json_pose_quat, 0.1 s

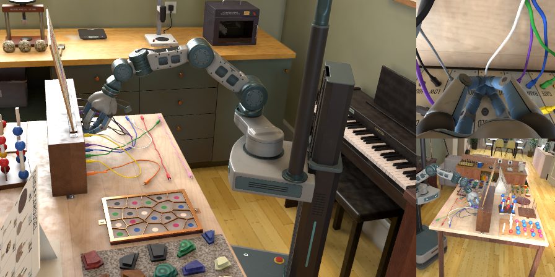R 708 102 82, 42 25 -87, 17 92 35, 3, tips 0 -12 159, 11 0 159, 0 10 157, -9 0 158. Base. Camera 37 1670 925, 12 -88 -45, -98 -17 7
{"arm": {"position": [0.708, 0.102, 0.082], "rotation": [0.198, 0.120, 0.960, 0.157], "gripper": 0.003, "thumb": [0.000, -0.012, 0.159], "index": [0.011, 0.000, 0.159], "middle": [0.000, 0.010, 0.157], "ring": [-0.009, 0.000, 0.158]}, "base": [0.000, 0.000, 0.000]}

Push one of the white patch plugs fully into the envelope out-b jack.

{"arm": {"position": [0.712, 0.103, 0.082], "gripper": 0.000, "thumb": [0.000, 0.002, 0.151], "index": [-0.009, 0.000, 0.147], "middle": [0.000, -0.007, 0.148], "ring": [0.009, 0.000, 0.148]}}
